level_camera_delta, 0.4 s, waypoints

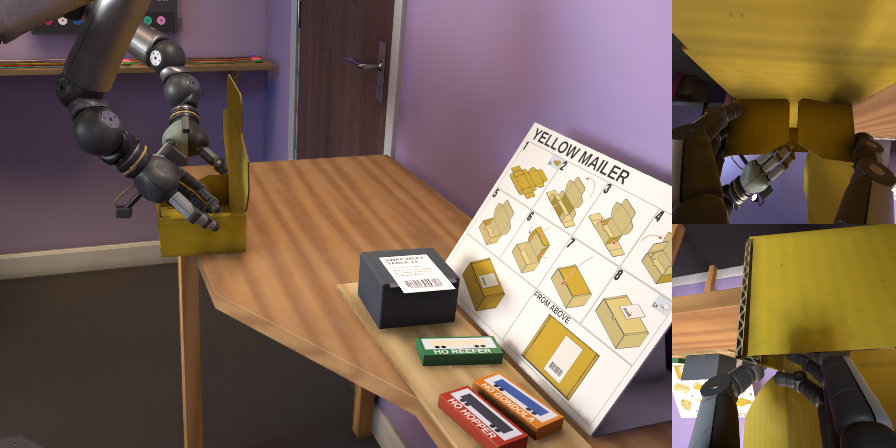R -194 504 1222, 72 68 17, -24 1 97, 14, tips 0 -21 144, 23 1 141, 0 10 146, -23 -6 134. L -265 521 1423, 17 64 -75, 98 0 22, 126, tips 0 89 137, 23 -55 146, 0 -69 145, -23 -72 146. Base. Camera 1386, 2 38 92, 100 -5 0

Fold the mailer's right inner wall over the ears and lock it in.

R497507495500501504486t500512503i500495498m500500500r500502504 L501501499500501500499t500492504i500500500m500509502r500502501 B500500500
